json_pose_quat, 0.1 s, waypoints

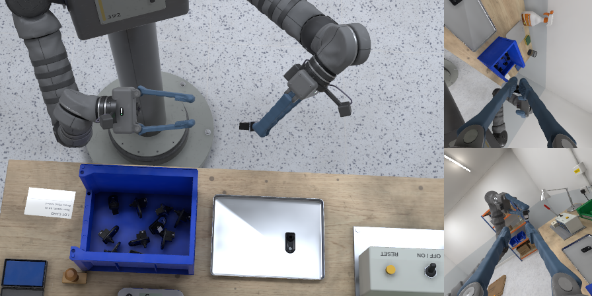R 506 35 431, 35 93 12, 84 -25 -49, 36. L 596 174 447, 26 -73 -63, 32 -56 77, 4. Camera 1068 -113 1782, -32 13 -94, 30 95 3
{"right": {"position": [0.506, 0.035, 0.431], "rotation": [0.569, -0.621, -0.227, -0.488], "gripper": 0.036}, "left": {"position": [0.596, 0.174, 0.447], "rotation": [0.425, 0.881, 0.203, 0.047], "gripper": 0.004}}

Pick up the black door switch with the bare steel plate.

{"right": {"position": [0.520, 0.054, 0.436], "rotation": [0.567, -0.622, -0.228, -0.489]}, "left": {"position": [0.585, 0.170, 0.460], "rotation": [0.439, 0.864, 0.244, 0.017], "gripper": 0.000}}
